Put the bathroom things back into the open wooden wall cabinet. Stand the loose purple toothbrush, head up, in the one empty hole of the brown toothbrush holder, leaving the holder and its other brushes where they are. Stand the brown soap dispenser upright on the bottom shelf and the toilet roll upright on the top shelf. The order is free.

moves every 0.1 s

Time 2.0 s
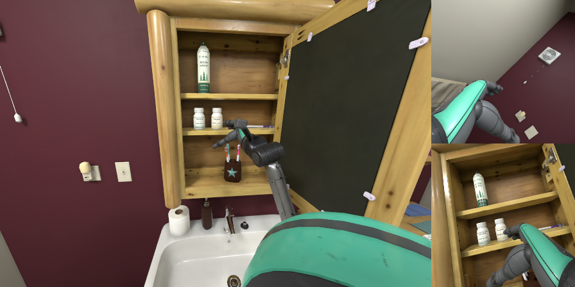C515 R505528386431531565537438569096t515488623i521606624m504606625r487607622l472604602e556604310 L347526243520507598598508480096t515512623i521394624m504394625r487393622l472396602e410596185

R508503506508518495500
R509502506506518493500
R509502506504518491500
R510501506502517490500
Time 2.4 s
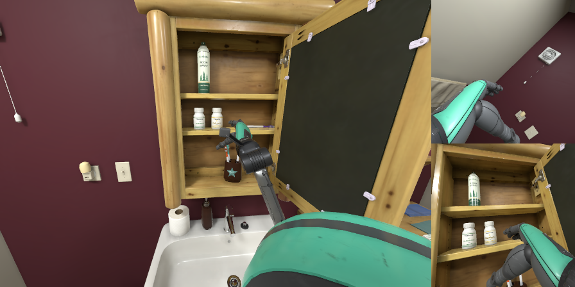C515 R509529389449532580545430556096t515488623i521606624m504606625r487607622l472604602e554606309 L347526243520507598598508480096t515512623i521394624m504394625r487393622l472396602e410596185

R510500506501517489500
R510499506499516488500e507487514
R510499506497516487500
R510499506496515487500
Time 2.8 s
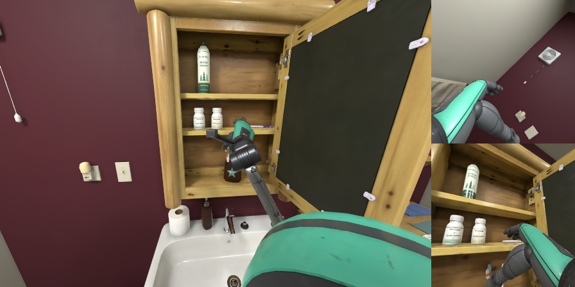C515 R514529392478540589543422545096t515488623i521606624m504606625r487607622l472604602e556601314 L347526243520507598598508480096t515512623i521394624m504394625r487393622l472396602e410596185

R510498505495515487500
R509498505495515487500
R509498505495515487500
R509499506496514487500
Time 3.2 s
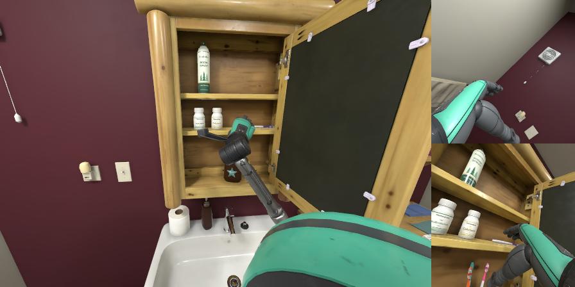C515 R519529394504547588538417542096t515488623i521606624m504606625r487607622l472604602e558594321 L347526243520507598598508480096t515512623i521394624m504394625r487393622l472396602e410596185

R509498506496513488500e508480513
R507499504496510491500e507482511
R505499503497506494500
R502500501499503497500
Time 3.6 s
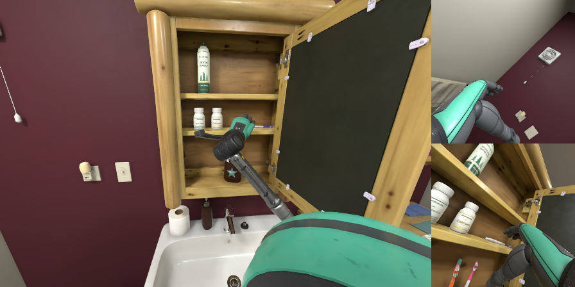C515 R522528395520549585533415541096t515488623i521606624m504606625r487607622l472604602e561588325 L347527243520507598598508480096t515512623i521394624m504394625r487393622l472396602e410596185

hold
R500500500
hold
hold
Re496502500
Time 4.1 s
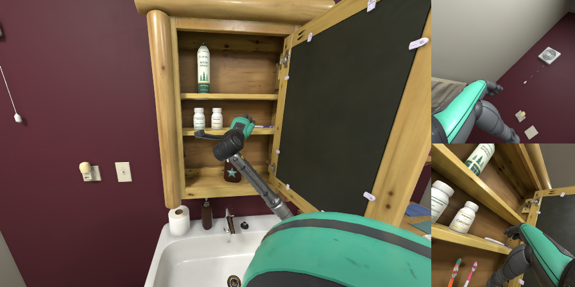C515 R522528395521549585533415541096t515488623i521606624m504606625r487607622l472604602e561587325 L347527243520507598598508480096t515512623i521394624m504394625r487393622l472396602e410596185

Re485512498
Re471521496
R500499500e462525494
R500499500e459523492
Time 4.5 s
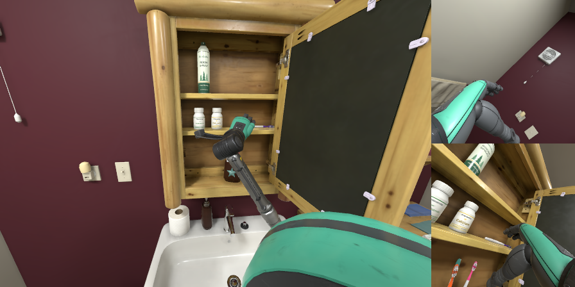C515 R522528395521549585533415541096t515488623i521606624m504606625r487607622l472604602e551594324 L347526243520507598598508480096t515512623i521394624m504394625r487393622l472396602e410596185

Re458521490
R501499499e456518489
R502500499500501500500e455515488
Re458511488
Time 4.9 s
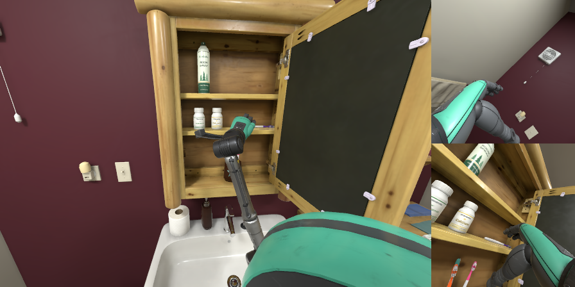C515 R522528395521549584533415542096t515488623i521606624m504606625r487607622l472604602e534601320 L347526243520507598598508480096t515512623i521394624m504394625r487393622l472396602e410596185

hold
hold
hold
hold
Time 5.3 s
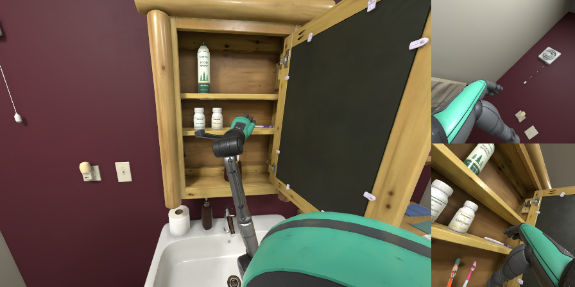C515 R522528395521549584533415541096t515488623i521606624m504606625r487607622l472604602e528603318 L347526243520507598598508480096t515512623i521394624m504394625r487393622l472396602e410596185

hold
Ri499500500m500490500r500497501
R499499500i497500500m500466493r500476499l501488505
Ri495500500m501445471r501442481l504457504
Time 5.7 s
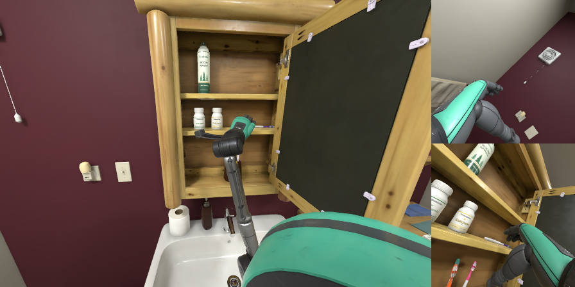C515 R522528395521549584533415541091t515488623i519606624m504582622r487591622l473597606e528603318 L347527243520507598598508480096t515512623i521394624m504394625r487393622l472396602e410596185

Ri495500500m502451457r502440455l507437481
Rm502473462r503462450l506450456
Rm501492480r501489468l503478459
Rm501497492r501499489l501498475
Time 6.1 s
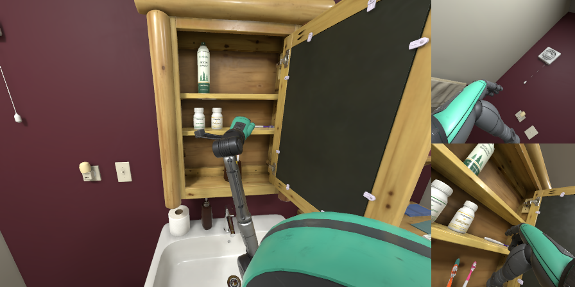C515 R522528395521549584533415541072t515488623i515605624m506544579r490539571l479538566e528603318 L347526243520507598598508480096t515512623i521394624m504394625r487393622l472396602e410596185

Rm500500494l500500494
Rr500500498l501500498
Rr500500498l500500498
Rr500500498l500500498
Rr500500498l500500499
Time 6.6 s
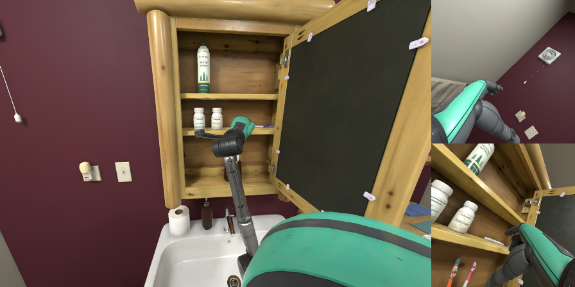C515 R522528395521549584533415541072t515488623i515605624m506544574r490539568l479538561e528603318 L347526243520507598598508480096t515512623i521394624m504394625r487393622l472396602e410596185

Rr500500498l500501499
hold
hold
Rr500501499
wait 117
R505499504496500500500
R510498509492500500500
R516495516487501499500
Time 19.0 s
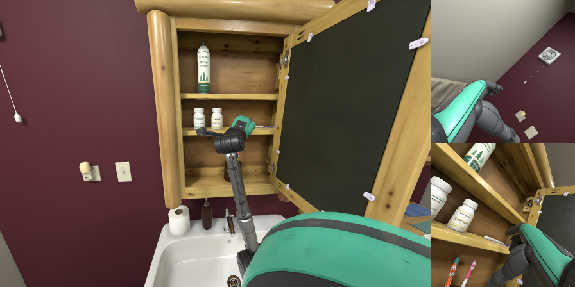C515 R524528397522553582533417546072t515488623i515605624m506544574r490540566l479539560e527601320 L347526243520507598598508480096t515512623i521394624m504394625r487393622l472396602e410596185

R519495520483501498500
R522494522480501498500
R523494522480501499500
R523494522480501499500
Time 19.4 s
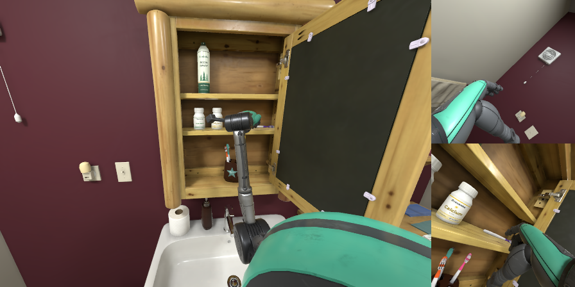C515 R532527405524572565532431565072t515488623i515605624m506544574r490540566l479539560e525588331 L347526243520507598598508480096t515512623i521394624m504394625r487393622l472396602e410596185

R523494521481501499500
R523494522480501498500
R523494522481501498500
R523495524481501499500
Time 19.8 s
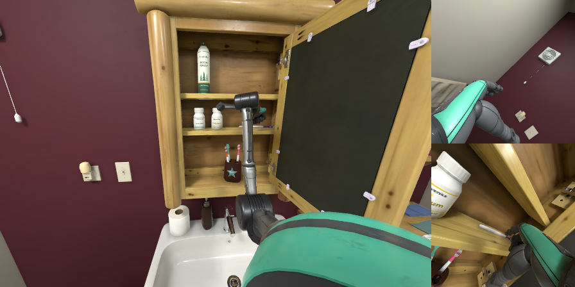C515 R541525413527586542531451581072t515488623i515605624m506544574r490540566l479539560e527572340 L347526243520507598598508480096t515512623i521394624m504394625r487393622l472396602e410596185

R523496525482501499500
R520498525488501499500
R516500524494501499500
R510501519
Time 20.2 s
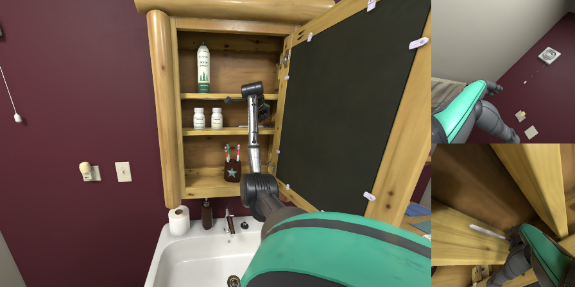C515 R549525421528593526532466589072t515488623i515605624m506544574r490540566l479539560e530559344 L347526243520507598598508480096t515512623i521394624m504394625r487393622l472396602e410596185

R505500512
R501500506
hold
hold
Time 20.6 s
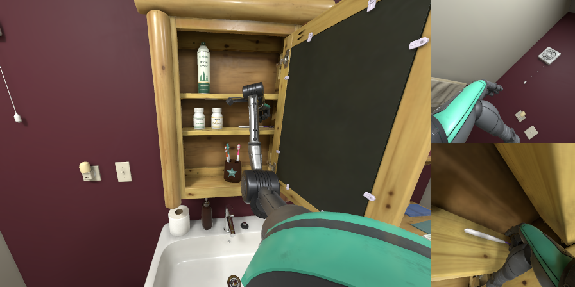C515 R551525425529593525532466589072t515488623i515605624m506544574r490540566l479539560e531557344 L347526243520507598598508480096t515512623i521394624m504394625r487393622l472396602e410596185

R500499500
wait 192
R500501500
R498504501
R496509502500499500500
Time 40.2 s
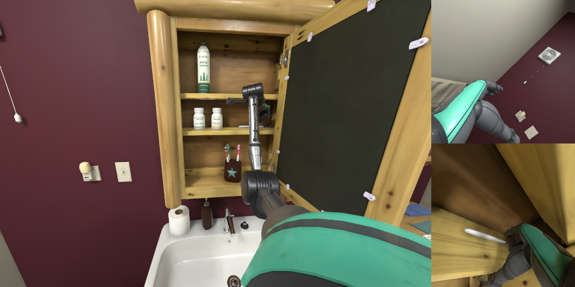C515 R550526425529592525532466588072t515488623i515605624m506544574r490540566l479539560e531558344 L347526243520507598598508480096t515512623i521394624m504394625r487393622l472396602e410596185

R495512503
R496512501
R495509496
R493505491
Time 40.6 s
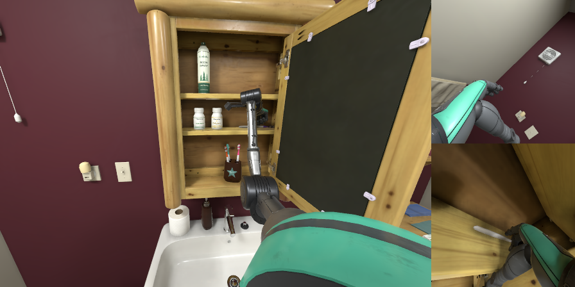C515 R549530426528592526531466589072t515488623i515605624m506544574r490540566l479539560e530562343 L347526243520507598598508480096t515512623i521394624m504394625r487393622l472396602e410596185

R490502487
R488500486
R488500485
R488500486
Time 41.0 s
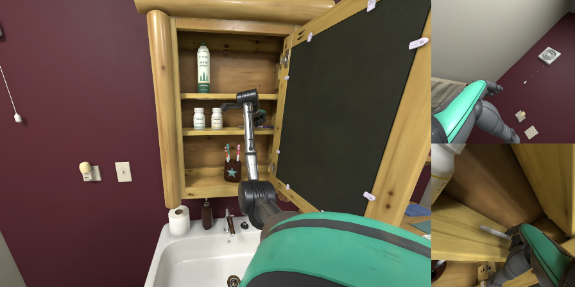C515 R544531420528592526531466589072t515488623i515606624m506544574r490540566l479539560e528565342 L347526243520507598598508480096t515512623i521394624m504394625r487393622l472396602e410596185

R489500485
R489500486
R490499488
R491498491
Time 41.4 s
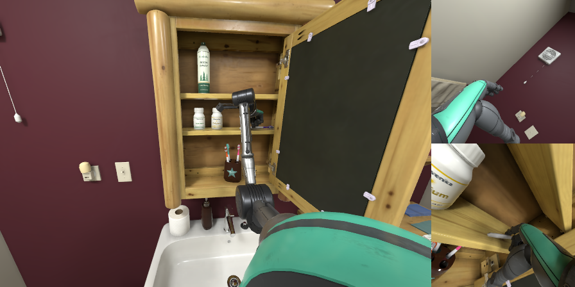C515 R540531415529592526531466589072t515488623i515606624m506544574r490540566l479539560e527568341 L347526243520507598598508480096t515512623i521394624m504394625r487393622l472396602e410596185

R494496497
R497496502
R500497503
hold
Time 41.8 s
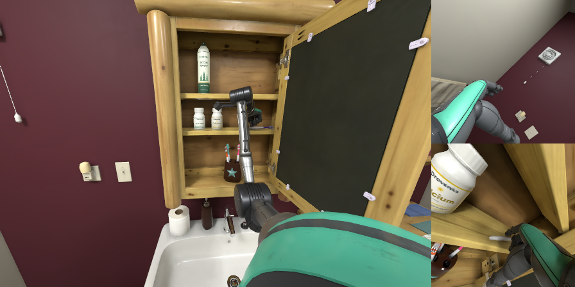C515 R538530414529592525531466589072t515488623i515606624m506544574r490540566l479539560e526566342 L347526243520507598598508480096t515512623i521394624m504394625r487393622l472396602e410596185

hold
R500499500
hold
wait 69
R503498502t500505502i500489502
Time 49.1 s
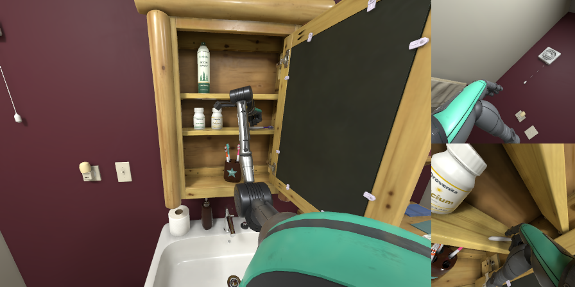C515 R538529415528592525531466589072t515488623i515606624m506544574r490540566l479539560e526566342 L347526243520507598598508480096t515512623i521394624m504394625r487393622l472396602e410596185

R506497505499499500500t500511502i500483500
R508496506499497500500t500511501i500484496
R508496506499496500500t500511500i500488490
R509496505499495500500t500509496i501489484
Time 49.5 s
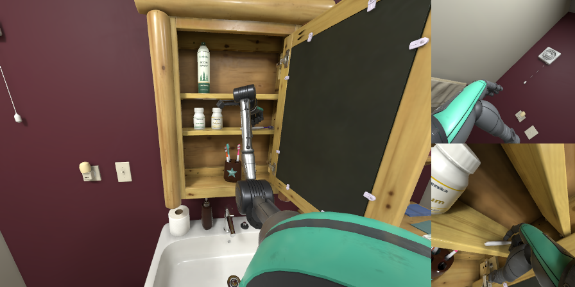C515 R541528417528593525528467590049t515500625i515585620m506544574r490540566l479539560e527564342 L347526243520507598598508480096t515512623i521394624m504394625r487393622l472396602e410596185

R509495505498494499500t500510489i501490487
R509495505498492499500t500512483i501490493
R509495505497492499500t500510485i500497498
R509495505497491499500t501511492i501495500
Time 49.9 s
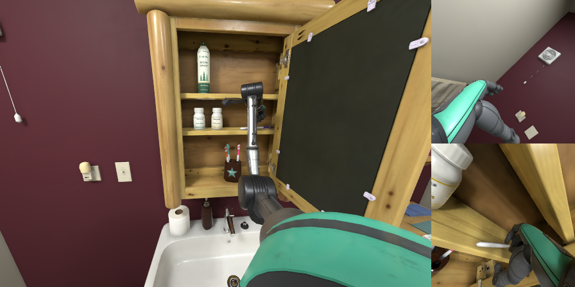C515 R544526419526593525519470594028t516515609i516573608m506544574r490540566l479539560e529561343 L347526243520507598598508480096t515512623i521394624m504394625r487393622l472396602e410596185

R509496506497491499500t500502500i501497499
R510496506497490500500t501509498i502488496m500500498r500500498l500500498
R510497507497490500500t501503499i500499500m500499500r499500500l501500500
R509498507497490499500m500500501r499500500l500500501
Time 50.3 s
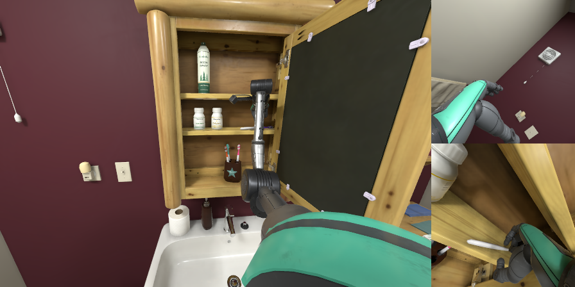C515 R548525421524594523506475597016t517523606i518565605m506544573r490540565l479539559e531556344 L347526243520507598598508480096t515512623i521394624m504394625r487393622l472396602e410596185

R509499507497490499500t500499500i499503502r500500501l500500501
R508501506497490499500t500501500i500502501
R508503506497491499500t500501500i500501500
R506504506497491499500
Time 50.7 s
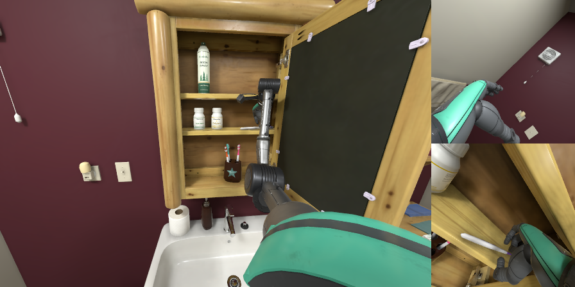C515 R551526424522595522492479597018t517524606i517570608m506544575r490540566l478539560e534553345 L347526243520507598598508480096t515512623i521394624m504394625r487393622l472396602e410596185

R505503506497492499500
R503502505498492499500
R502501504498493500500
R501500503498494500500
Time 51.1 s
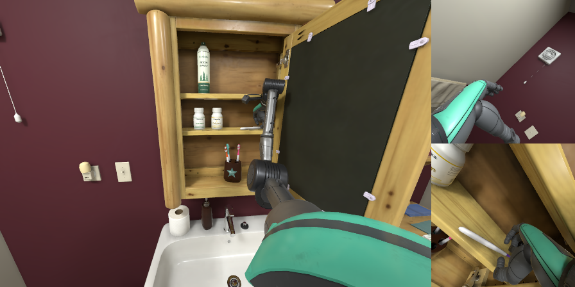C515 R552527426521595521482482597018t517524606i517570607m506544575r490540566l479539560e536550345 L347526243520507598598508480096t515512623i521394624m504394625r487393622l472396602e410596185

R501499503498496500500
R500498503499497500500
R500499503500498500500
R500499502
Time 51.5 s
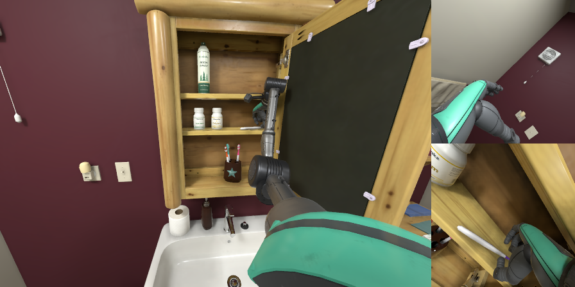C515 R552526427520596520476485596018t517524606i517570607m506544575r490540566l479539560e536547345 L347526243520507598598508480096t515512623i521394624m504394625r487393622l472396602e410596185

hold
hold
hold
R500501500t500501500i500499500
R500502499t501507498i501494498m500500498r500500498l500500498
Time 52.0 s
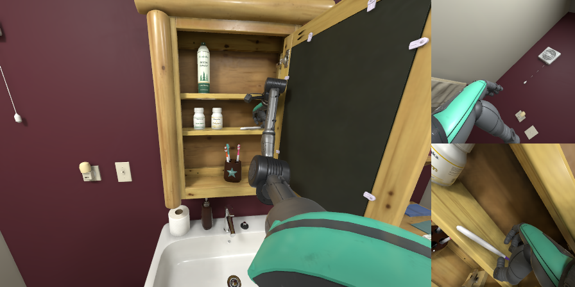C515 R552527428520596520476484596017t517524606i517570607m506544575r490540566l478539560e536547345 L347526243520507598598508480096t515512623i521394624m504394625r487393622l472396602e410596185

R499503499t500502500i500499500m500500499r500500499l501500500
R499503499t500507498i501494498m500500498r500500498l501500499
R500504499t500498501i500501501m500500501r500500501l500500501
R500504499t500501500i500497500m500499500r500500501l500500499
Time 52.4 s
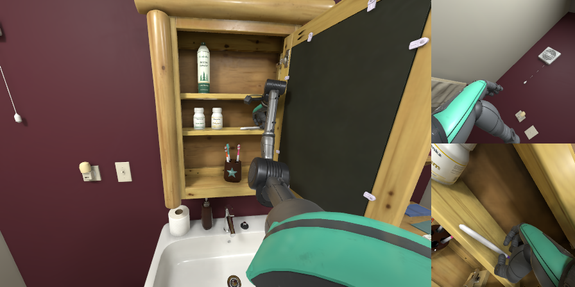C515 R552528427520596521476484596011t517529605i518566607m506544573r490540565l479539559e536549345 L347526243520507598598508480096t515512623i521394624m504394625r487393622l472396602e410596185

R500505500t500497501i499502501m500500501l500500501
R500505500m500500501
R500505500i500502501
R500499500t500498501
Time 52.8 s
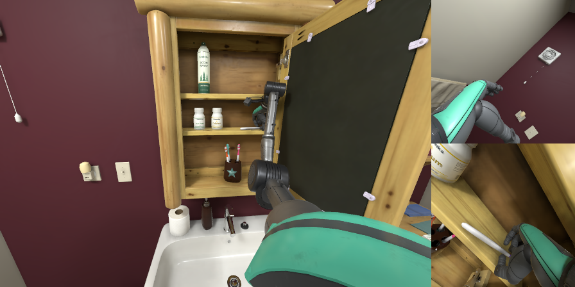C515 R552530427520596521476484596012t517529605i517567608m506544574r490540566l479539560e536551345 L347526243520507598598508480096t515512623i521394624m504394625r487393622l472396602e410596186

Rt500497502
R501499501
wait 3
Rt501503500i500497500
Rt500505500i500495500
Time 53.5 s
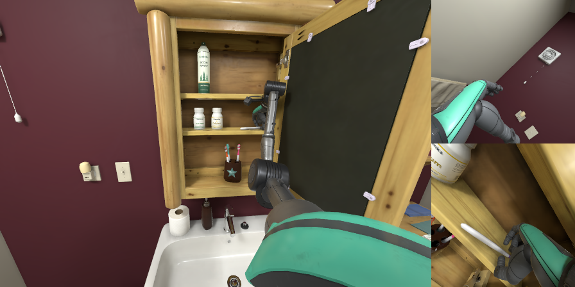C515 R552529427520596520476485596014t517527606i518567608m506544574r490540566l479539560e536550345 L347526243520507598598508480096t515512623i521394624m504394625r487393622l472396602e410596185

Ri500495500
Rt500503500i500495500
Ri501495500
Rt501501500i501495500
